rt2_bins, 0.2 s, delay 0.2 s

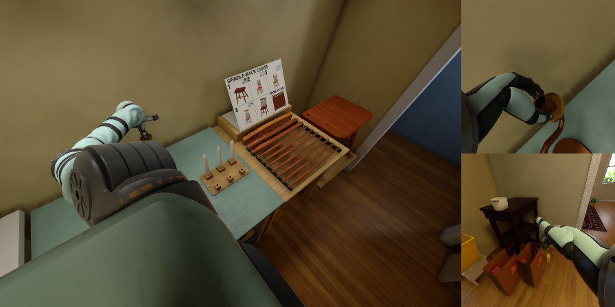R 277 -707 337, 74 6 -67, 8 -100 0, 0, tips 54 81 67, 19 68 88, 4 70 94. L 64 798 201, -1 -2 -100, -2 -100 2, 34, tips 12 -16 105, 20 -63 105, 6 -62 105. Base. Head 54 50. Camera 36 62 785, 37 52 -77, 81 -59 0

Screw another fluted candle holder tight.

0 128 128 128 128 128 128 255 128 128 128 128 128 128 128 128 128 128 128 129 130 129 188 148 128 128 128 128 128 128 128 128 128 128 128 128 128 128
